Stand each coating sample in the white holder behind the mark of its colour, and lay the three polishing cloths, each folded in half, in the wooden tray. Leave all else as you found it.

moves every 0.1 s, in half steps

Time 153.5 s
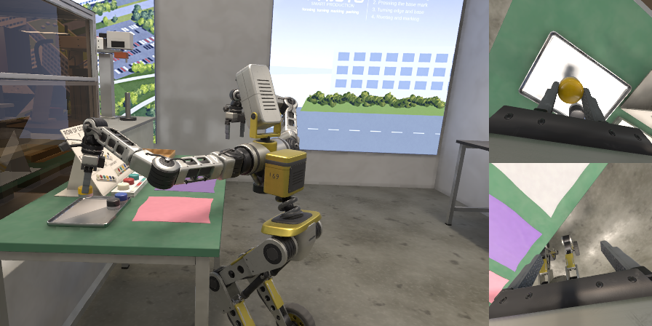C513 R490572692500600500559500581110e559529711 L370598527483598492462501593043e440573508

L508500605502524499500
L509500607502524499500
L509500607502524499500e471486534
L508498605502522499500
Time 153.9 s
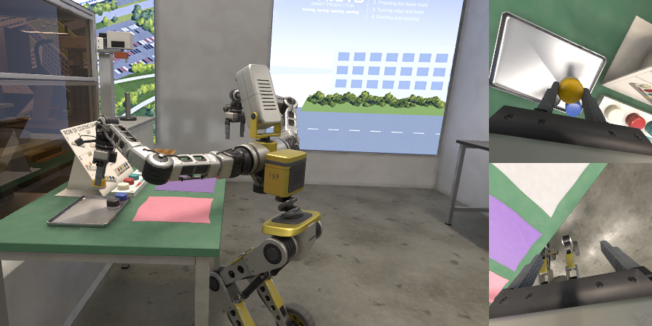C513 R490572692500600500559500581110e559529711 L372598550482598496480500598043e434572514

L507498604502522499500
L508500605502524499500
L508498605500524500500
L508498605500522500500
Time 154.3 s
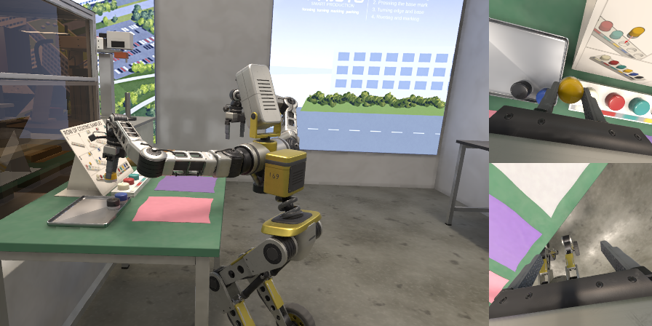C513 R490572692500600500559500581110e559529711 L373598576483598500500500600043e426569525

L506500606500522500500e473482559
L506500606501524502500e475482562
L507496604501524502500
L508498605503524501500
